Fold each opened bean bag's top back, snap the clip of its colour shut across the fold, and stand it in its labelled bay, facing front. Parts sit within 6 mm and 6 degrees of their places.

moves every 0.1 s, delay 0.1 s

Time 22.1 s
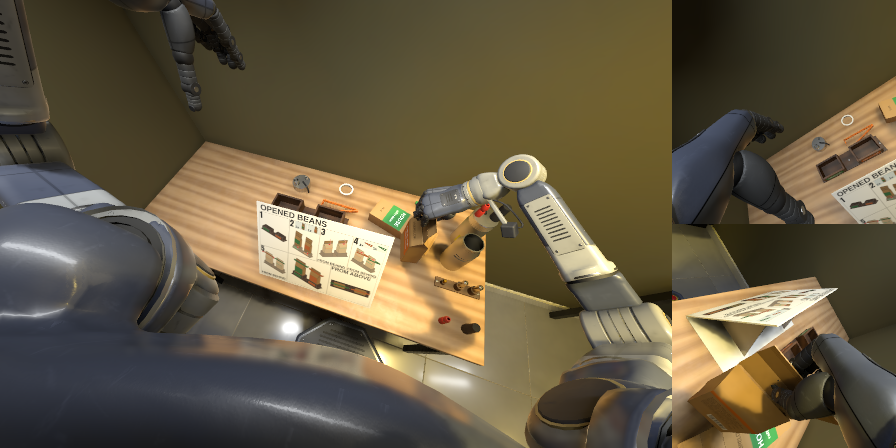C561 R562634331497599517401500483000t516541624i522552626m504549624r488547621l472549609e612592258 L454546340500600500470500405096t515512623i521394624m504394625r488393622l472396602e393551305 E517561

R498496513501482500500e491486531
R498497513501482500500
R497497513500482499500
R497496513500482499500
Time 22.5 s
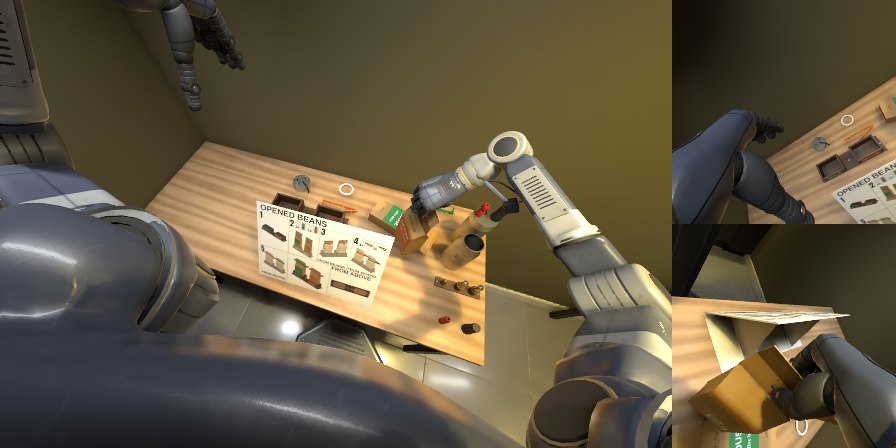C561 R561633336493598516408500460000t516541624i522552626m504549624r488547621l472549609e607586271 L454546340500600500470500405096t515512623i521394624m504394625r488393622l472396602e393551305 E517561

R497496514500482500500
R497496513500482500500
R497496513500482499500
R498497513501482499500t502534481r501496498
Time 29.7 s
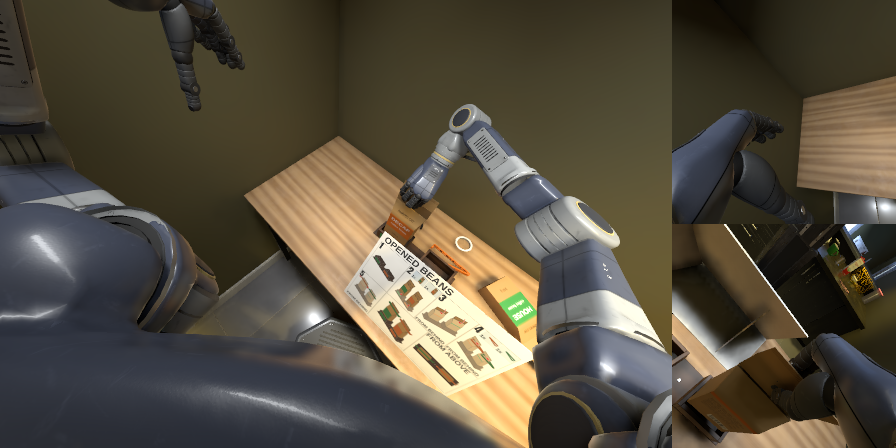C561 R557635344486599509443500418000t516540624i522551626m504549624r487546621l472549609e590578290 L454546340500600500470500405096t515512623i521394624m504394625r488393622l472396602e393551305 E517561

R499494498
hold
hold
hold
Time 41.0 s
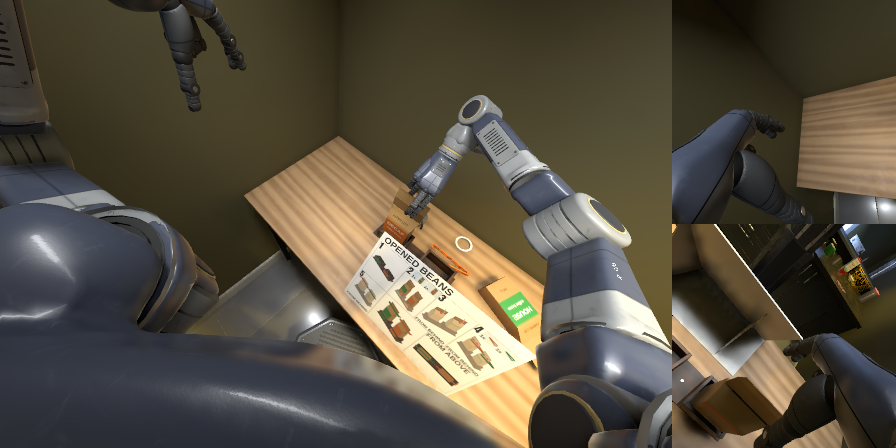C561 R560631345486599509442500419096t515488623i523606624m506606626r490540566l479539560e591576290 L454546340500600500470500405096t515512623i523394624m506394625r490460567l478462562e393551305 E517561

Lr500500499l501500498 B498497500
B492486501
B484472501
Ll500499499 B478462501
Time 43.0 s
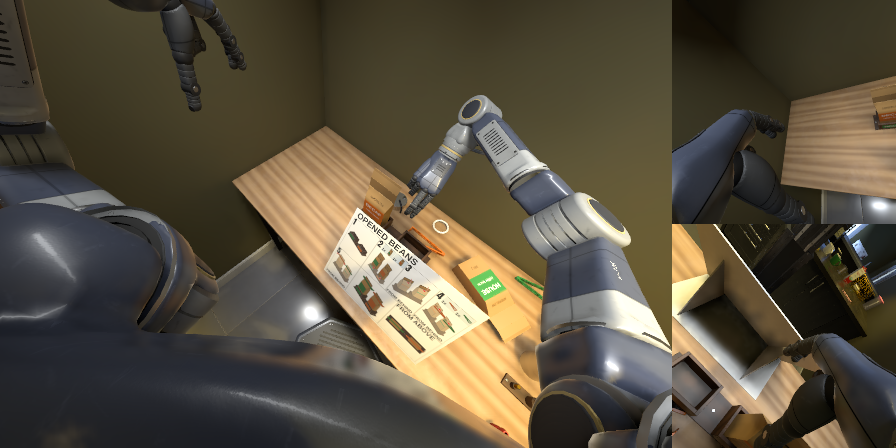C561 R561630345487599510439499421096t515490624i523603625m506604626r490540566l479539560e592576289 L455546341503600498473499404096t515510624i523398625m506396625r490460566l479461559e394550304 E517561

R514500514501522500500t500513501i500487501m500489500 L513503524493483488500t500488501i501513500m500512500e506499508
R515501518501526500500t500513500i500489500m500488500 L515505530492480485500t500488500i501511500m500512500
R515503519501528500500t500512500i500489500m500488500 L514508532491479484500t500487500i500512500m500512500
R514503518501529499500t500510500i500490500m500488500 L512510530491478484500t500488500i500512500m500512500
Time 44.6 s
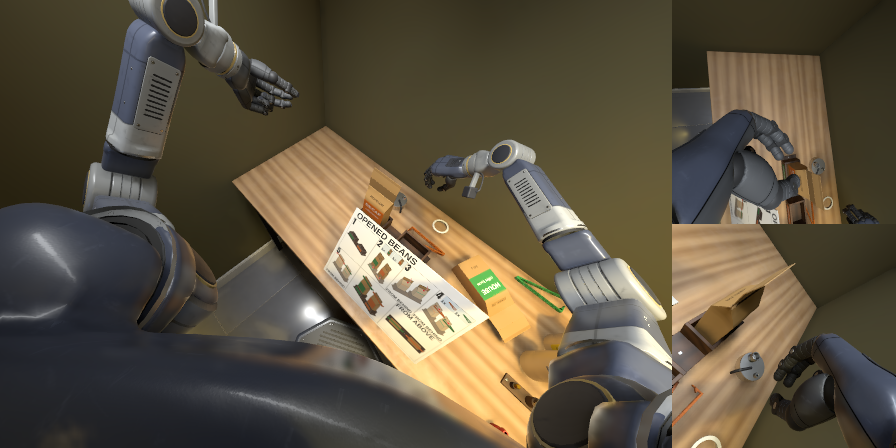C561 R582645366515598512431502572018t515531623i523564625m506564624r490541565l479539559e607590267 L474576373586548518551428452029t515475624i523431625m506431625r490460566l478461559e404584308 E517561

R508518496501530499500m500502501r500500501 L505534492490478483500
R507519495501529499500 L504536489490478483500e510540475
R506520494500529500500 L503538486490478484500e512541469
R506522492500529500500 L502540484490479484500e518543463
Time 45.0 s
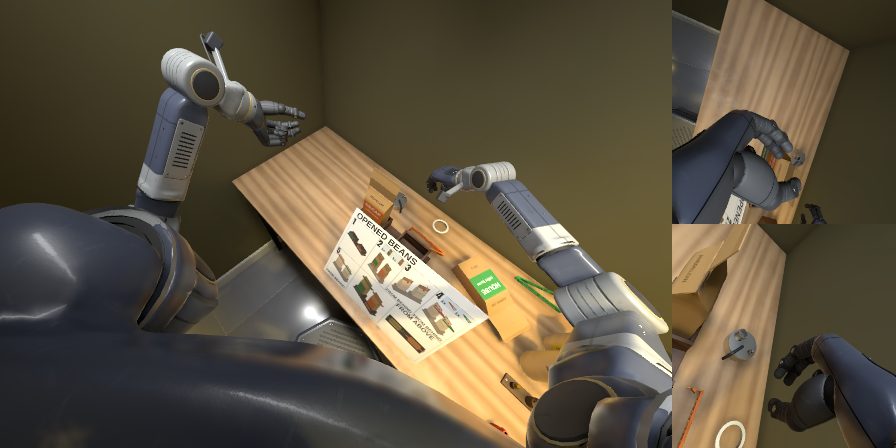C561 R586653365519598504469502595024t515528624i523566625m506566625r490540566l478539560e606595263 L476592370586530542541411480031t515476624i523430625m506430625r490460566l478461559e408602297 E517561

R505523490501530499500 L502542481491479484500e524544457
R505524488501530499500 L502541480491479485500
R505525487501529499500 L502534482492482487500
R506527485500529499500 L502526486494487490500
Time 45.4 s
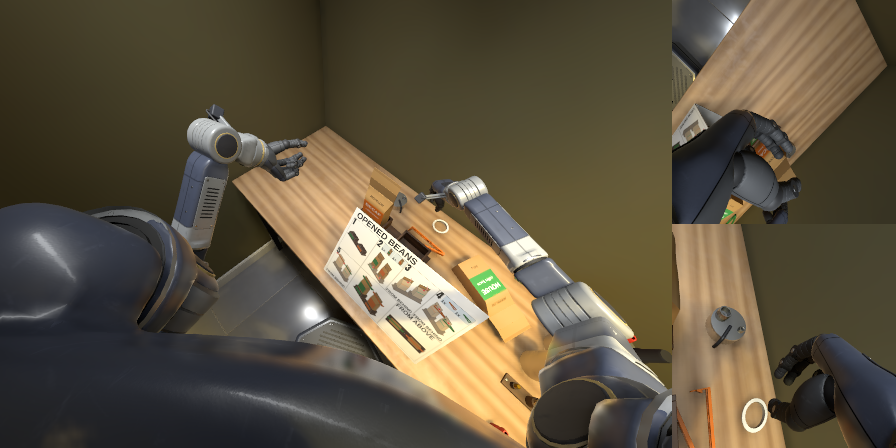C561 R588666359520598495518501598024t515527624i523567625m506566625r490540566l478539560e600603261 L477610363574518565520402504031t515476624i523430625m506430625r490460566l478461559e421620277 E517561

R505528484500530500500 L501515491496493495500
R504529482500530499500e480512504
R503530481500529499500e481510506 L499500499500500500500
R502529480501528499500e481509506
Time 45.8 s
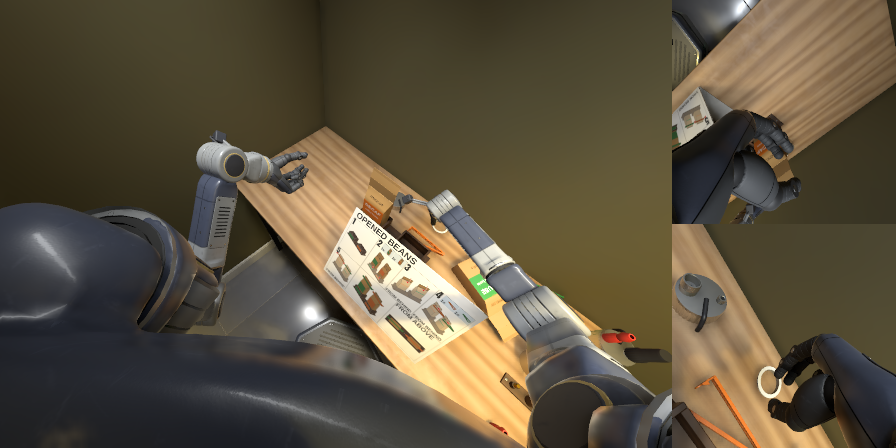C561 R590677352517598488554501584024t515527624i523567625m506566625r490540566l478539560e591610262 L476612362572517568517402507031t515476624i523430625m506430625r490460566l478461559e426624271 E517561

R502525482501524499500e484507506
R502519485500518499500
R501510491500510500500
hold
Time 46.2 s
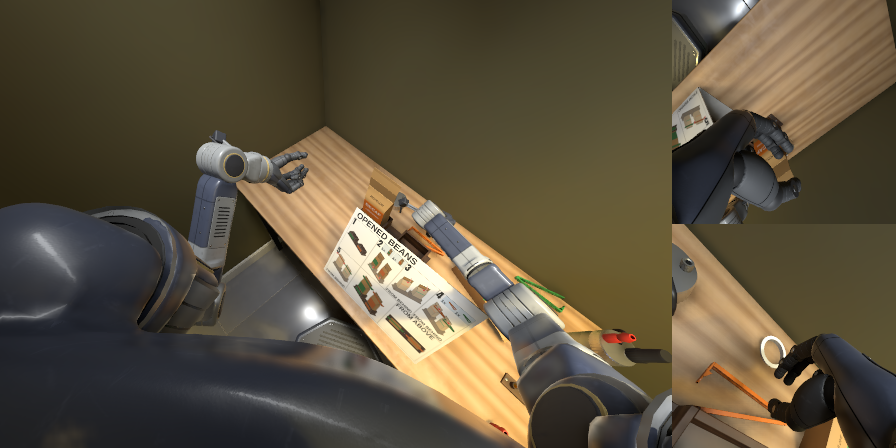C561 R590686346514598485575500566024t515527624i523567625m506566625r490540566l478539560e586612264 L477612362572517567517402507031t515476624i523430625m506430625r490460566l478461559e426624272 E517561

L500500499
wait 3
L500499498
L500499497
hold
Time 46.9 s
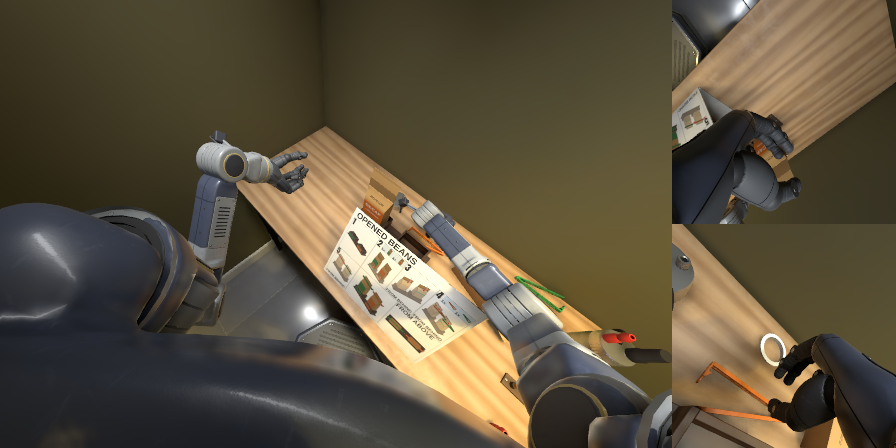C561 R590686346514598484575500566024t515527624i523567625m506566625r490540566l478539560e586612264 L476612362572517567517402507031t515476624i523430625m506430625r490460566l478461559e427624271 E517561

hold
hold
R500507499
R501516498
R501521498 L500499499
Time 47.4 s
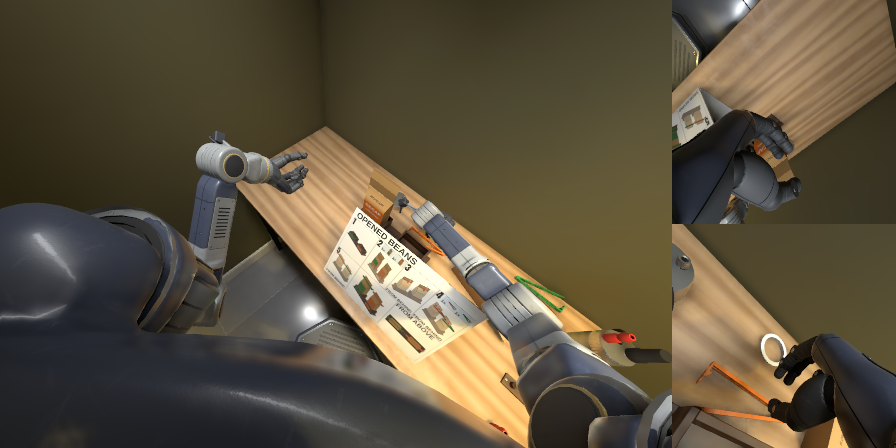C561 R590688346514598484575500566024t515527624i523567625m506566625r490540566l478539560e585612265 L476612362572517567517402507031t515476624i523430625m506430625r490460566l478461559e427624271 E517561

R501522498
R501520498500501500500
R500516498
R500512499
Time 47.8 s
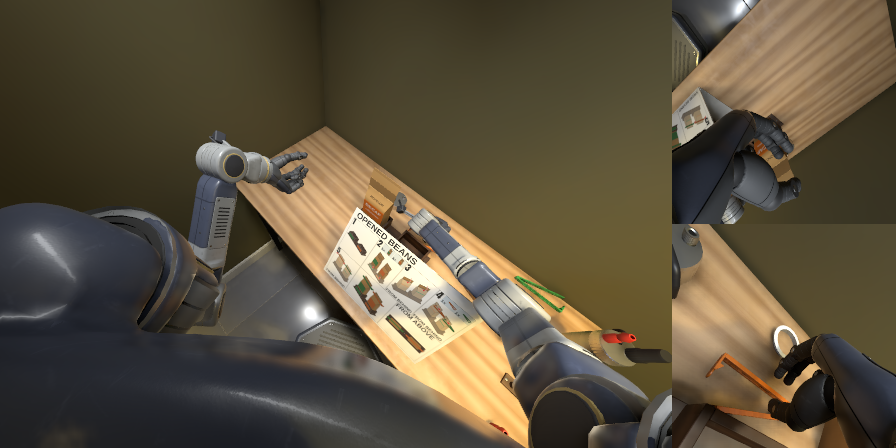C561 R591697346514598484576500565024t515527624i523567625m506566625r490540566l478539560e581613267 L477612362572517567517402507031t515476624i523430625m506430625r490460566l478461559e427624271 E517561

R500509499
hold
Ri501502501
hold
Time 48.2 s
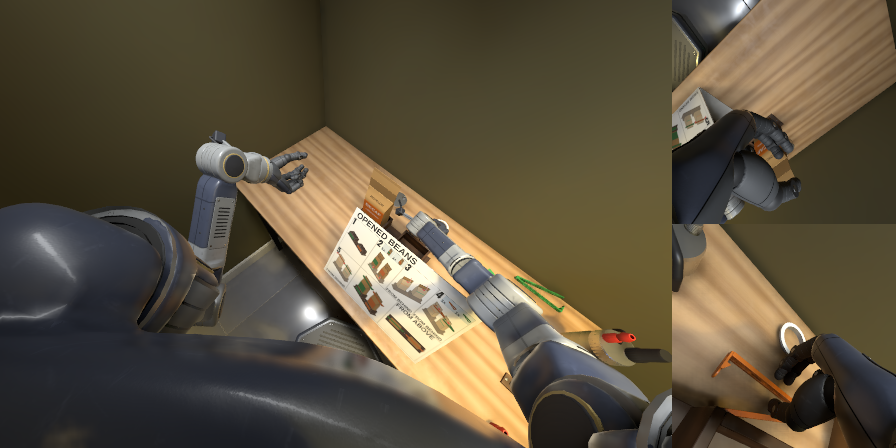C561 R591700347514598485576499565023t515527624i523565624m506566625r490540566l478539560e580613269 L477612362572517568517402507031t515476624i523430625m506430625r490460566l478461559e427624272 E517561

hold
Rt500506500i501498501m500495500
hold
Ri501497501m500495500
Rt500505500i501496500m500495500
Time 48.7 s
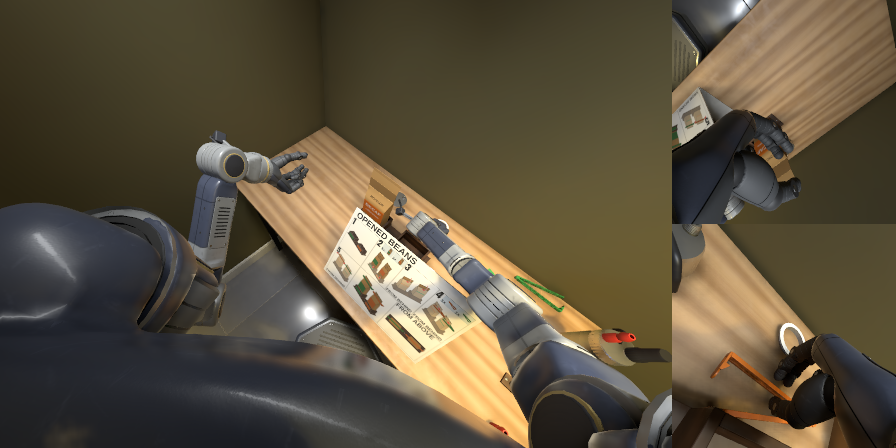C561 R591700347514598485576499565015t515532625i523563625m506562625r490540566l478539560e580613269 L477612362572517567517402507031t515476624i523430625m506430625r490460566l478461559e427624272 E517561

R498504497t500505500i501495500m500495500
Rt500505500i500494500m500495500
Rt500505500m500495500
Rt500505500i500494500m500495500
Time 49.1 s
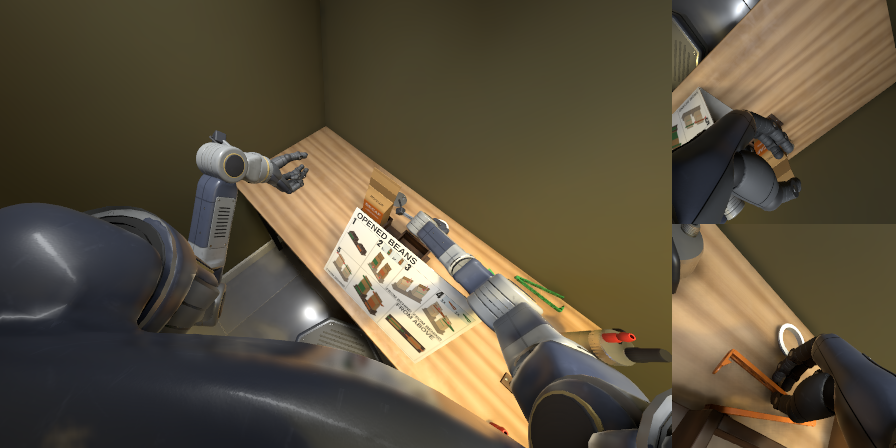C561 R592699347514598485576499565006t515537625i524560626m506556625r490540566l478539560e580612269 L477612362572517567517402507031t515476624i523430625m506430625r490460566l478461559e427624272 E517561

Rt500500499i500492499m500500499
Rt500500499i500492499m500500499
Rt501507498i500496498m500496498
Rt501516496i499495498m500492498r500500498l501500498
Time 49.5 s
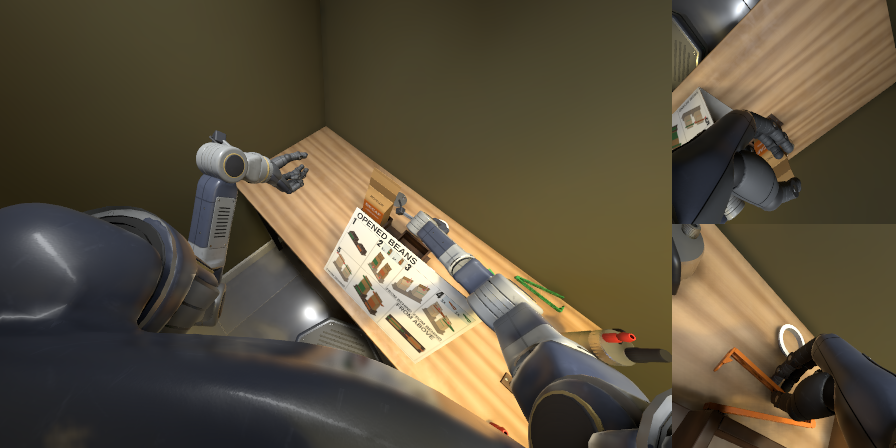C561 R591699347514598485576499565003t515537625i524555626m506556625r490540566l478539560e580612269 L477612362572517567517402507031t515476624i523430625m506430625r490460566l478461559e427624272 E517561

Rt502523492i498492496m499489495r500500497
Rt502523491i498490496m499488494l501500497
Rr500500497
Rr500500497l501500497
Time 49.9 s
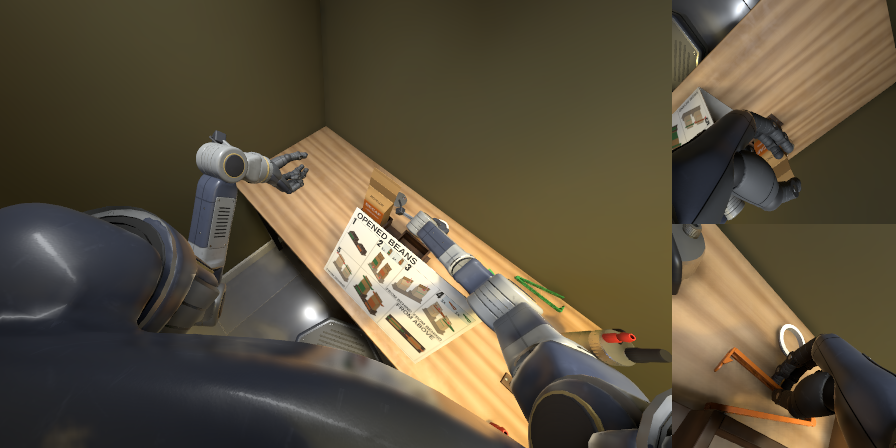C561 R591699347514598485576499565000t515540625i524556626m507555626r490540563l479539557e580612269 L477612362572517567517402507031t515476624i523430625m506430625r490460566l478461559e427624272 E517561

R498500496r500500497 L502501502500503500500
R498491496 L503503508500509500500
R499479498500499500500r500500497l500500498 L504506514500516500500
R498467499500497500500t502516495i498494498m498491496l500500498e516498489 L505508518500521500500e477482527
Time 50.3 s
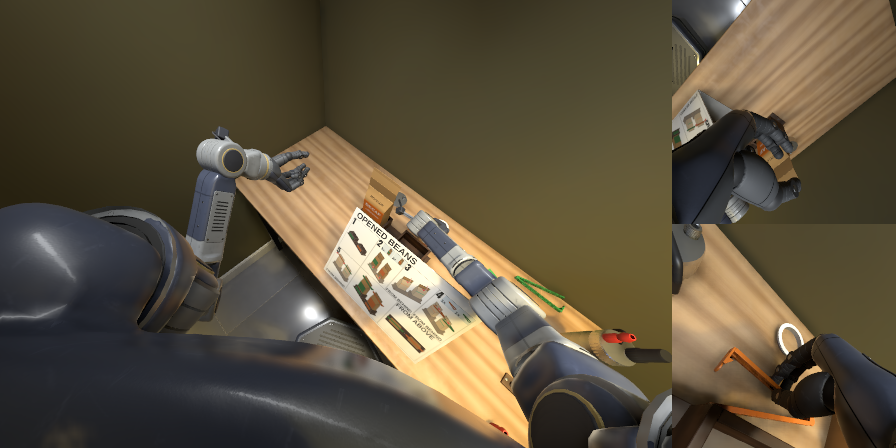C561 R590693346514598485575499566000t515540625i525555626m508555626r491540559l479539554e582613266 L478614366582517554518402504031t515476624i523430625m506430625r490460566l478461559e422621276 E517561

R495459498500493500500t502517494i498493498r500501497e519497487 L506508521500524500500e477477533
R492453498500489500500t502519493i498492497m498489495l500501499 L507508522500525500500e483475538
R489451498499485500500t502521491i498490496m499488494l500501499 L508509524500526500500
R487449498499482500500r499501499 L509509524501526500500
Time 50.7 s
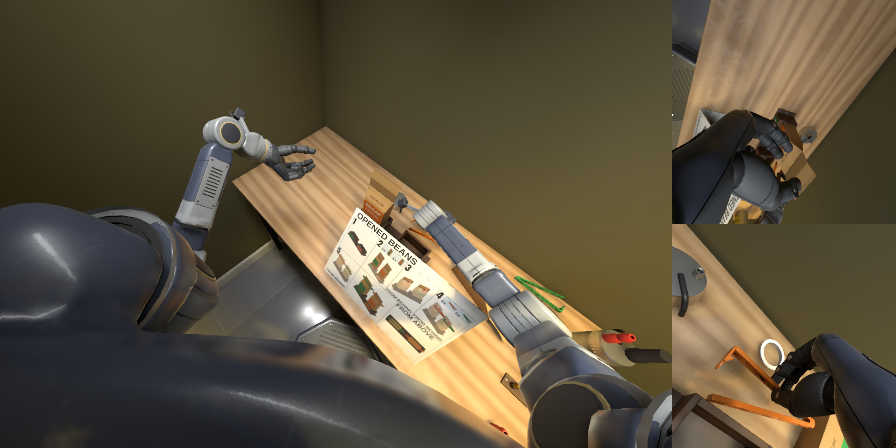C561 R587676346516598487564499577000t515540625i524556626m506555626r491541557l479540552e591612259 L482618374596517523518402498031t515476624i523430625m506430625r490460566l478461559e415611292 E517561

R485450498500481500500i497490496l500501499 L509509524501525500500
R485452498500482500500r499501499e516490496 L509509523500525500500
R484454499499482500500e517487501 L509507520500522500500
R483456499499481500500e515486503 L508506516501517501500
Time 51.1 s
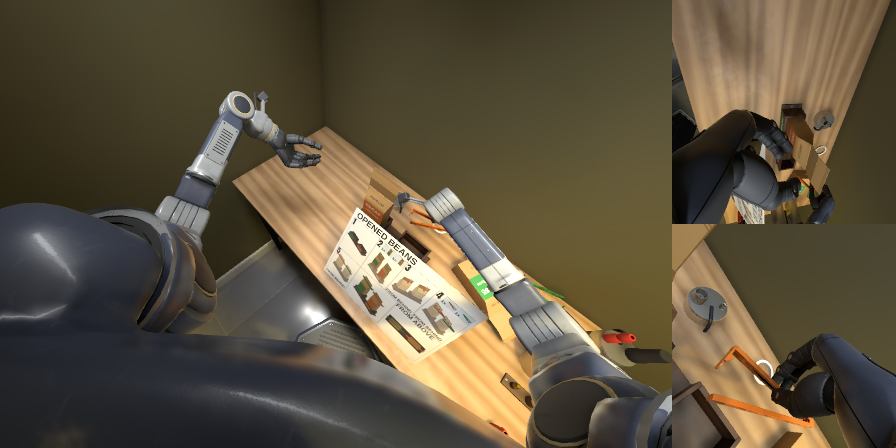C561 R580655346520598492540499592000t515540625i523556626m507555626r490542556l478541551e597609255 L486622383598516487515402492031t515476624i523430625m506430625r490460566l478461559e420598311 E517561

R482459499500481501500e513486505 L505504510501511501500
R481461499500481501500
R480463500500481500500 L499500499500501500500
R479465500500481500500t502518493i499492497m498489494r500501499l500501500 L499500498
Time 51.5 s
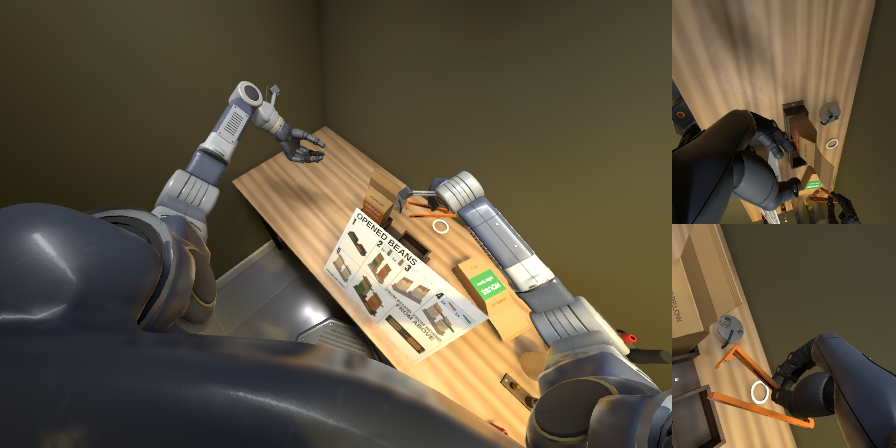C561 R572637346521598498512500599000t515540625i523556626m507555626r490542556l478541551e602603257 L487623386596517476515402489031t515476624i523430625m506430625r490460566l478461559e423593317 E517561

R478469501500481500500t501516494m498490495
R479472503500482500500i499493497
R478474503500482501500m499491495e506482514
R477476502500481501500
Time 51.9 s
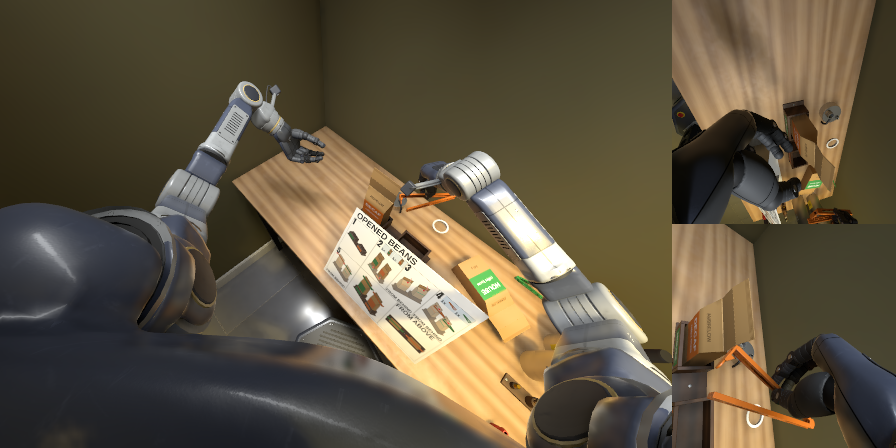C561 R561623348521598505480500598000t515540625i524556625m506554626r490543556l478542551e605596262 L487623386596517476515402490031t515476624i523430625m506430625r490460566l478461559e424593317 E517561

R476478502500481500500m500490495
R475481503500481500500i498493498m500491496
R474484504500482501500
R474486504500482501500
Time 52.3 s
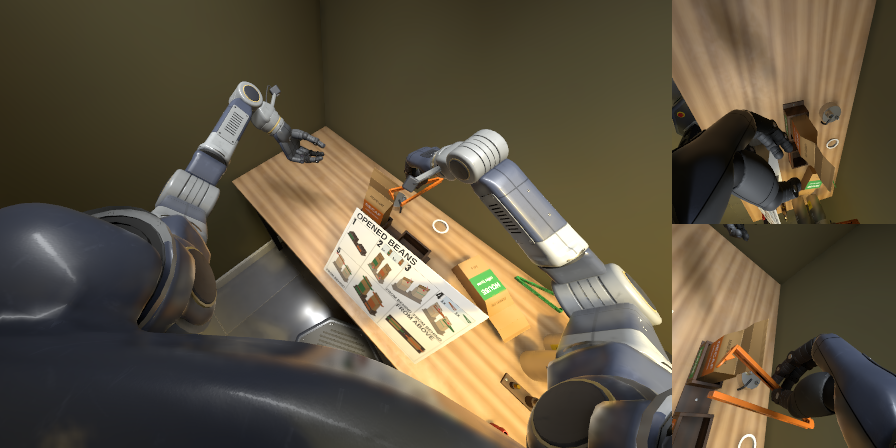C561 R551616350519598509456500590000t515540625i524556626m506555626r490543556l478542551e605591269 L487623386596517477515402490031t515476624i523430625m506430625r490460566l478461559e424593317 E517561

R474488504500481500500
R473491505500481500500
R472493506500482501500
R471496505500481501500i499492497m499490495e490490517
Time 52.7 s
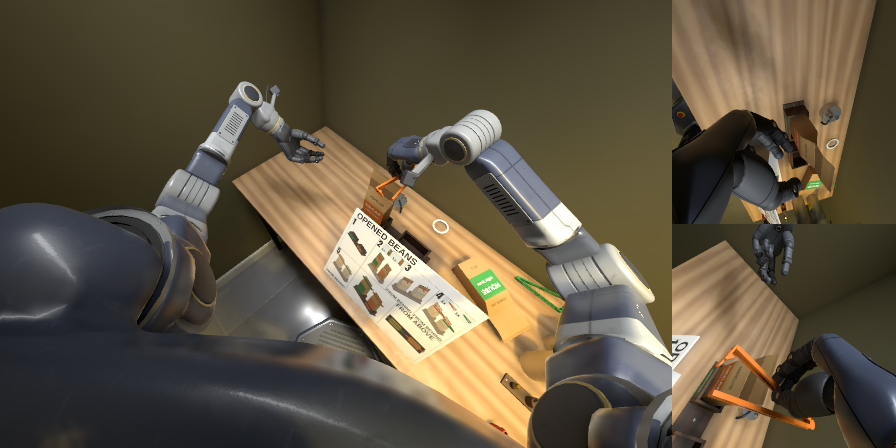C561 R539612353515598514432500574000t515540625i524556626m506555626r490543556l478542551e602587276 L487623386596517477515402490031t515476624i523430625m506430625r490460566l478461559e424593317 E517561

R470498506500481500500t501519493i499491497m499489495
R469500506500482500500t502521492i498490496m499488494
R469503507500482501500t502522491
R469506507501481501500
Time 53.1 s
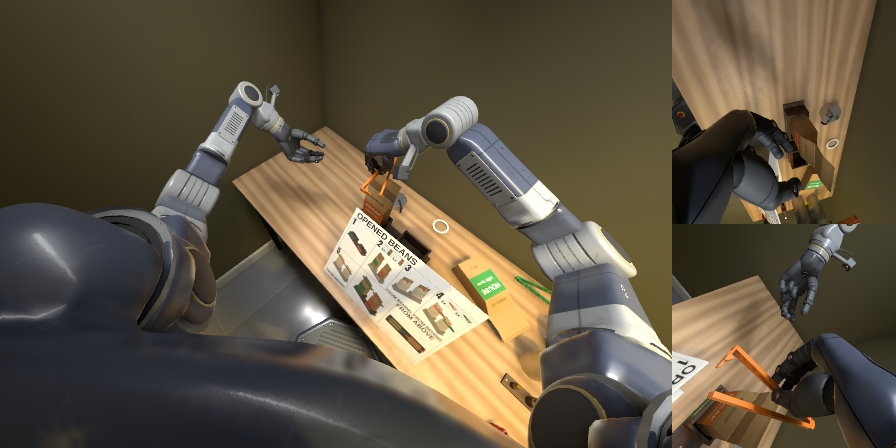C561 R525613356511598517414500551000t515540625i524556626m505554626r490543556l478542551e595584283 L487623386596517477515402490031t515476624i523430625m506430625r490460566l478461559e424593317 E517561

R467509507501481500500
R466510508500481500500
R466512509500482501500
R466515509501482501500e469496516
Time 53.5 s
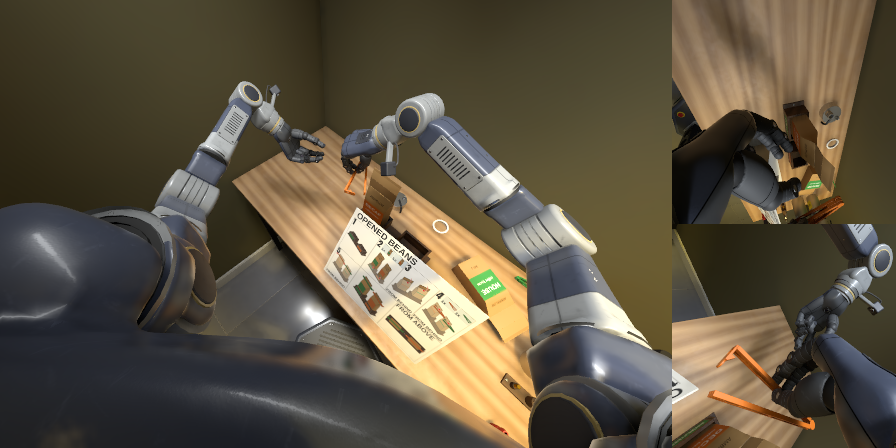C561 R508618361504598519402500522000t515540625i524556626m505554626r490543556l478542551e583583291 L487623385596517477515402490031t515476624i523430625m506430625r490460566l478461559e424593317 E517561

R470515507501483500500
R476511506501486500500
R484507503500491501500
R494503500
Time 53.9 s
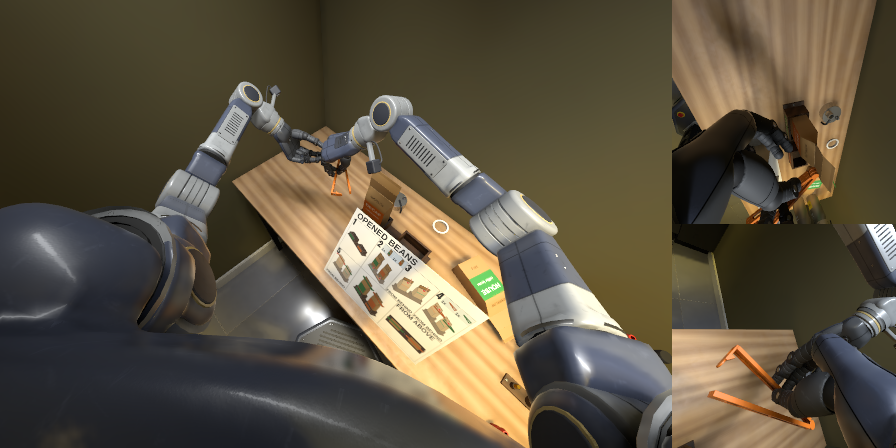C561 R499623364501598520400500504000t515540625i524556626m505554626r490543556l478542551e572582296 L487623385596517477515402490031t515476624i523430625m506430625r490460566l478461559e424593317 E517561

R500500498t501519493i498492497m501489494
Rt501516494i499493498m501491495
hold
Rt500516494
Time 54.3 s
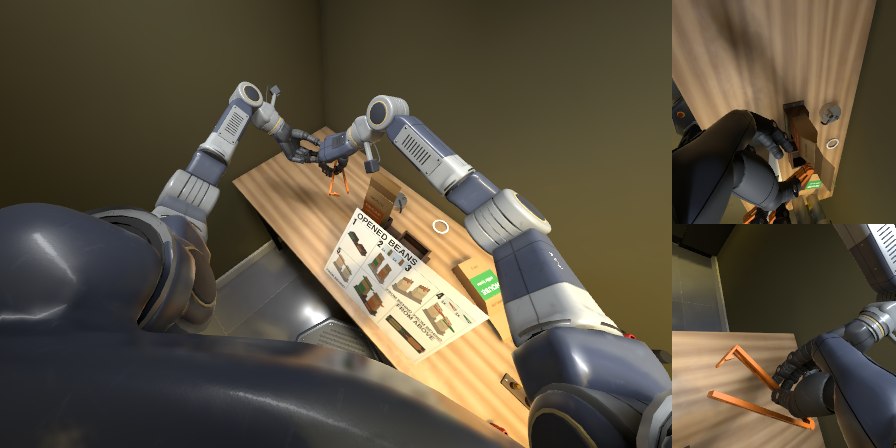C561 R498623364500598520400499504000t515540625i524556626m507554626r490543556l478542551e571582296 L487623385596517476515402490031t515476624i523430625m506430625r490460566l478461559e424593317 E517561

hold
R502499498
hold
hold
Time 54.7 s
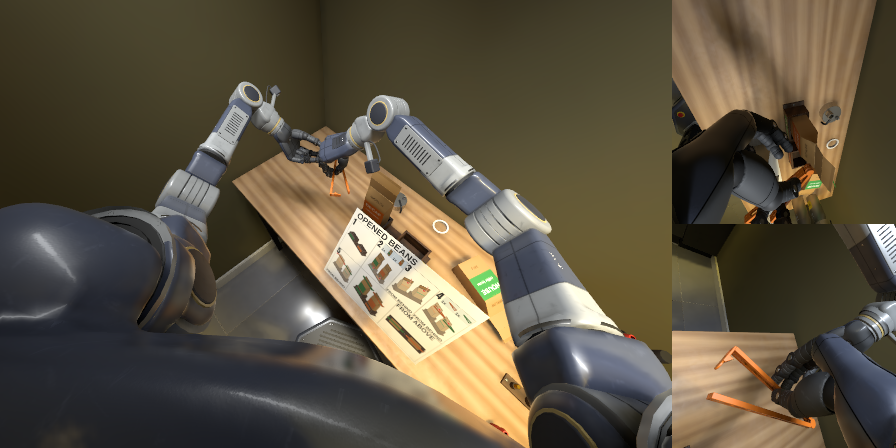C561 R498623364500598520400499504000t515540625i524556626m507555626r490543556l478542551e572582296 L487623385596517477515402490031t515476624i523430625m506430625r490460566l478461559e424593317 E517561

hold
hold
L507499498501502501500
L514500497502504502500
L518501497502504502500
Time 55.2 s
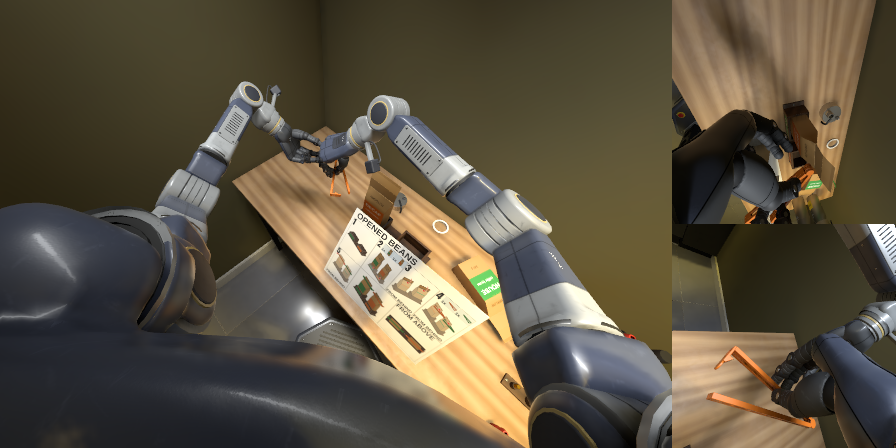C561 R499623364500598520400499504000t515540625i524556626m507555626r490543556l478542551e572582296 L489623385595518475515402488031t515476624i523430625m506430625r490460566l478461559e426592318 E517561

L520501496502504502500
L519501495502503501500
L516501495501502501500
L512501495
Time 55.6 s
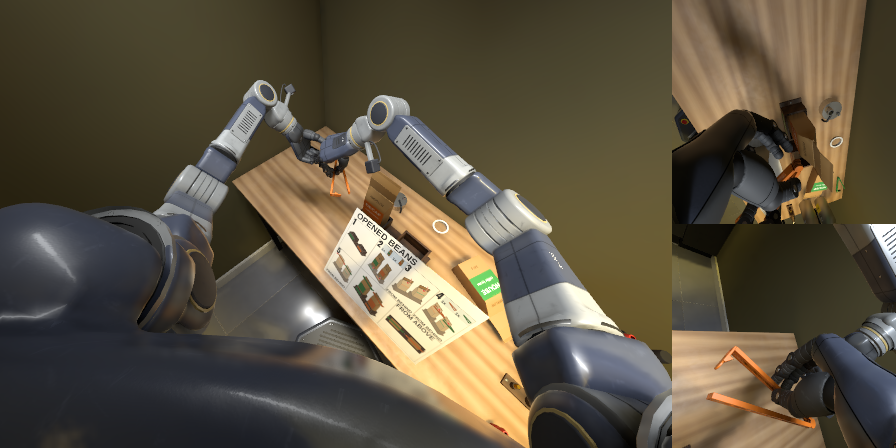C561 R498623364500598520400499504000t515540625i524556626m507555626r490543556l478542551e572582296 L497624384593521470517403485031t515476624i523430625m506430625r490460566l478461559e429593320 E517561

L509501496
hold
hold
hold
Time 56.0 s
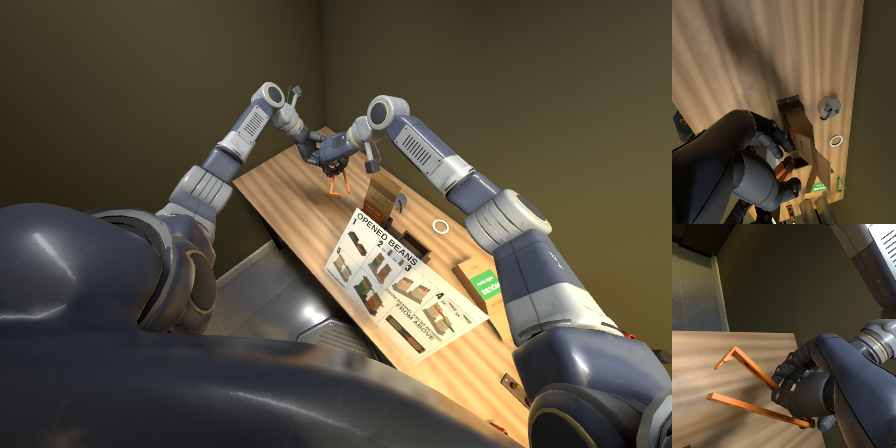C561 R498623364500598520400499504000t515540625i524556626m507555626r490543556l478542551e572582296 L500625383593521470517403485031t515476624i523430625m506430625r490460566l478461559e430593320 E517561

L501499497t500492501i499504501m498505501
hold
Lt501491501i499504501m498505501
Lt502490499i499504500m499505500
Li499504500m500505500
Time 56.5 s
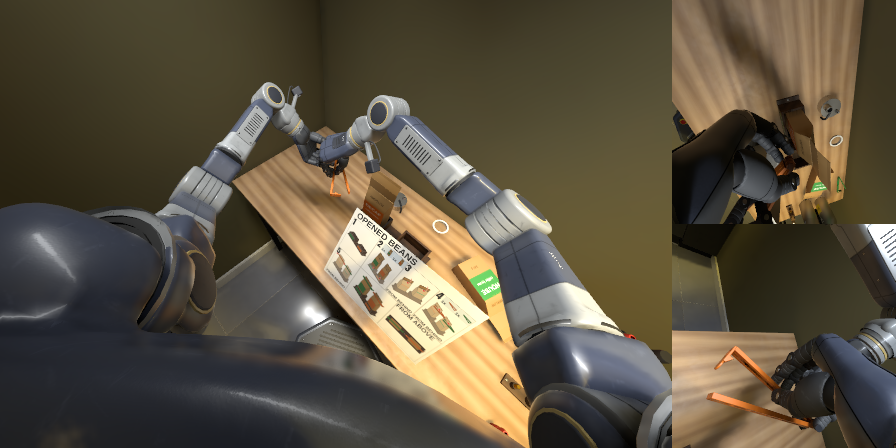C561 R498623364500598520400499504000t515540625i524556626m507555626r490543556l478542551e572582296 L500625383593521470517403485018t515468625i522434626m504435627r490460566l478461559e430593319 E517561

Li500504500m500506500
Lt500496499i500504500m501506500
Lt500492498i500504500m501506499
Lt500488497i499504500m501507498
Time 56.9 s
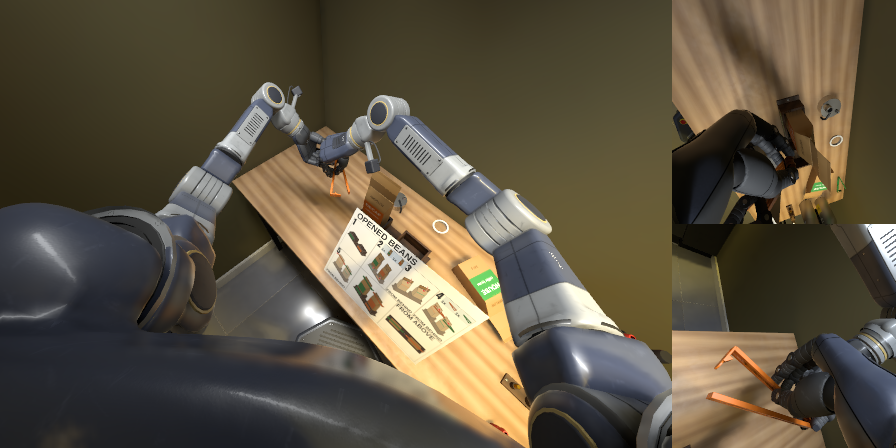C561 R498623364500598520400499504000t515540625i524556626m507554626r490543556l478542551e572582296 L500625383593521470517403485010t516464625i522438626m504440628r490460566l478461559e430593319 E517561

Lt500485496i499504500
Lt499485495
Lt498487496i500506499
hold
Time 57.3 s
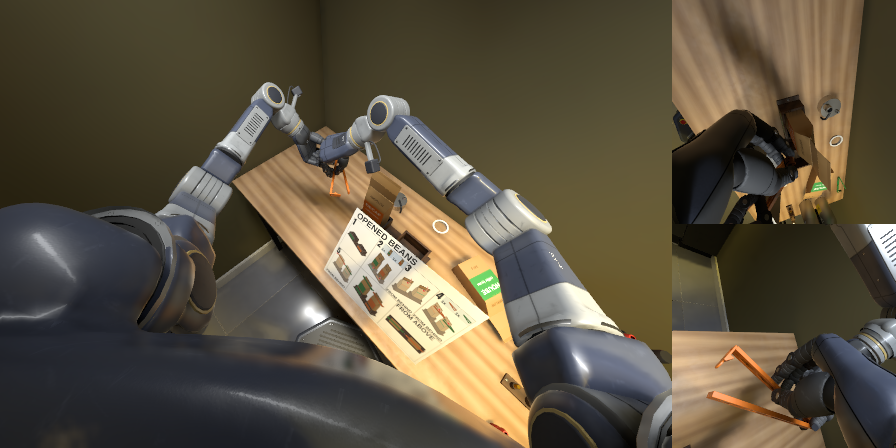C561 R498623364500598520400499504000t515540625i524556626m507554626r490543556l478542551e572582296 L500625383593521470517403485008t516461625i521437628m504439628r490460566l478461559e430593319 E517561

hold
hold
L501499498
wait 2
Rt501508498i499496499m499495498
